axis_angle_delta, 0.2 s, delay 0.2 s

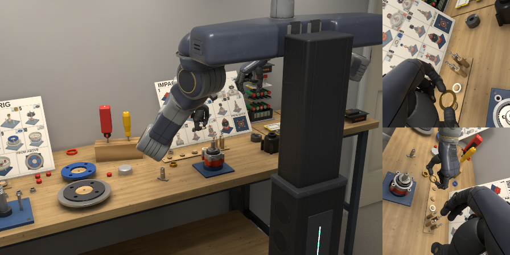R 493 -204 274, -1 -1 -100, 31 95 -1, 44, tips 15 17 125, 24 77 125, 6 76 125, -10 40 66, -21 39 60. L 520 -1 137, 0 -1 -100, -65 76 0, 15, tips 17 -25 107, 17 -67 108, 6 -44 64, -10 -42 58, -22 -41 53. Base. Camera -897 683 743, 85 -38 -36, -42 -91 -2

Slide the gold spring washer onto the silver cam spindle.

right position: 0.0 0.0 0.0; gripper: 4.4; thumb: 0.0 0.0 0.0; index: 0.0 0.0 0.1; middle: 0.0 0.0 0.0; ring: 0.0 0.0 0.0; little: 0.0 0.0 -0.1
left position: -7.9 -0.4 0.1; rotation: 0.26 0.91 -0.32 0.4; gripper: 0.0; thumb: 0.0 -0.2 -0.1; index: 0.1 0.5 -0.2; middle: 0.0 0.0 0.0; ring: 0.0 0.0 0.0; little: 0.1 0.1 0.0
base: 0.0 0.0 0.0
